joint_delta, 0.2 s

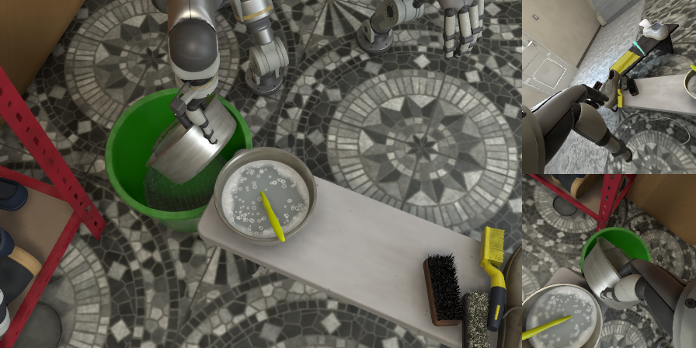R joints 23 13 21 101 18 -74 127, 472 -388 133, 54 30 -79, -61 -51 -61, 0, tips 14 39 105, 18 49 106, 2 48 105, -10 50 102, -22 55 92. L joints 43 -2 -49 124 -33 -92 38, 542 -51 335, 0 0 -100, -100 0 0, 81, tips 13 10 103, 18 -89 104, 3 -89 105, -11 -90 102, -24 -88 86. Torso joints 20. Camera 971 -497 1052, -40 16 -90, 40 92 -1

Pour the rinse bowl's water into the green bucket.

R458500533499585571453500t506541470i498475487m502488494r500496498l499499500 L499500500499500501501500
